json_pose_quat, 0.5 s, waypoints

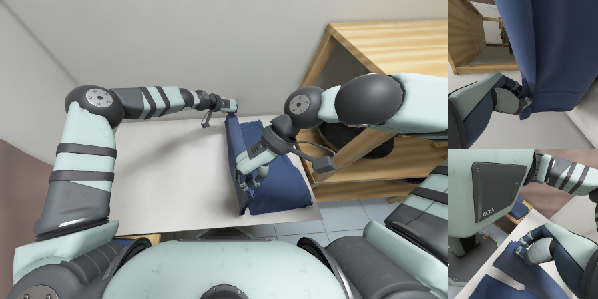R 244 -66 279, -31 -12 -94, -10 99 -9, 0, tips 15 37 102, 18 50 106, 5 49 105, -11 44 103. L 646 -29 139, 60 -9 -79, 1 99 -10, 0, tips 14 -37 102, 17 -51 106, 2 -48 105, -11 -42 102. Base. Head 0 57. Camera 124 -1 627, 54 0 -84, 0 -100 0
{"right": {"position": [0.244, -0.066, 0.279], "rotation": [0.160, 0.044, -0.985, 0.055], "gripper": 0.000, "thumb": [0.015, 0.037, 0.102], "index": [0.018, 0.050, 0.106], "middle": [0.005, 0.049, 0.105], "ring": [-0.011, 0.044, 0.103]}, "left": {"position": [0.646, -0.029, 0.139], "rotation": [0.316, -0.011, 0.947, -0.052], "gripper": 0.000, "thumb": [0.014, -0.037, 0.102], "index": [0.017, -0.051, 0.106], "middle": [0.002, -0.048, 0.105], "ring": [-0.011, -0.042, 0.102]}, "base": [0.000, 0.000, 0.000], "head": [-0.001, 1.000]}

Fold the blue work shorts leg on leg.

{"right": {"position": [0.247, -0.018, 0.279], "rotation": [0.156, 0.060, -0.984, 0.058], "thumb": [0.019, 0.070, 0.079], "index": [0.016, 0.024, 0.092], "middle": [0.004, 0.037, 0.099], "ring": [-0.010, 0.043, 0.102]}, "left": {"position": [0.648, 0.034, 0.140], "rotation": [0.318, -0.029, 0.947, -0.046], "thumb": [0.020, -0.071, 0.078], "index": [0.016, -0.023, 0.092], "middle": [0.004, -0.036, 0.098], "ring": [-0.011, -0.043, 0.102]}, "base": [-0.002, -0.037, -0.035], "head": [0.002, 1.000]}
